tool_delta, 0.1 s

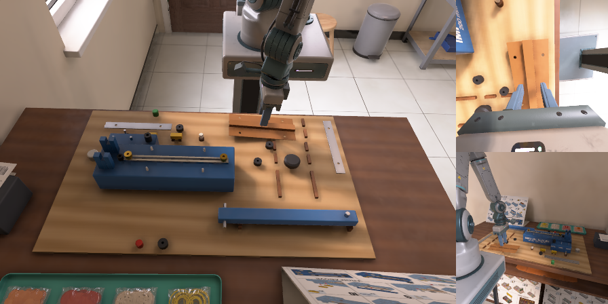R 116 588 612, -8 100 0, 1 0 100, 35. Base. Camera 646, 2 77 63, 100 -3 0

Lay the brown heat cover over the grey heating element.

R500500505500500501500 B500500500
